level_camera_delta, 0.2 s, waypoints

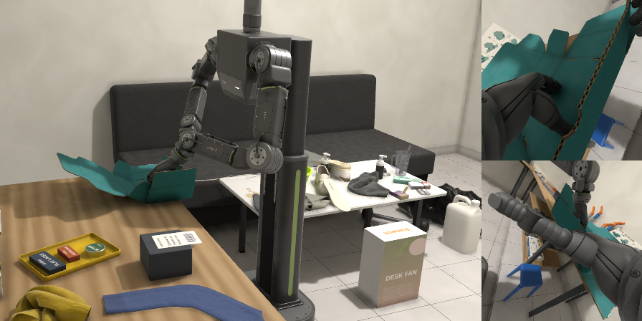R -198 711 2075, -6 95 -31, -16 -32 -93, 81, tips 103 2 27, 23 121 81, 4 128 86, -11 124 79, -35 103 72. L -250 706 1865, -4 100 -1, 100 4 -9, 81, tips 13 11 102, 18 -89 104, 3 -91 106, -11 -90 102, -24 -88 86. Base. Camera 1499, 1 31 95, 100 -3 0

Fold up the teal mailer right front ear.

R467501515500496500500t500499500i500500500m500500500r487503493l497504495 L502513500500500498492t502495501i500500500m502503502r500499500l500500500 B500500500
